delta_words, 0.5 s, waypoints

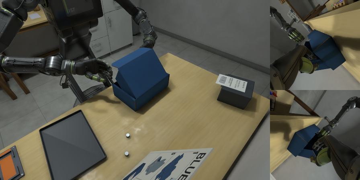R -145 428 524, 84 12 -54, 50 22 83, 27, tips 15 25 124, 21 68 125, 4 67 125, -12 67 121, -27 70 109. L 67 445 648, 45 5 -89, 89 -14 44, 0, tips 14 -37 123, 19 -51 125, 5 -52 123, -13 -56 120, -27 -53 109. Base. Camera 1327, -3 70 72, 100 5 0

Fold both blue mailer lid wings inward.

R left 12 up 20 near 25 tipnear 2 cw 5 tipleft 7 close 1t500501500i500500500m500500500r499501500l500500500 L down 1 tipaway 0t503489496i500512495m500500500r500500500l499500500 B500500500
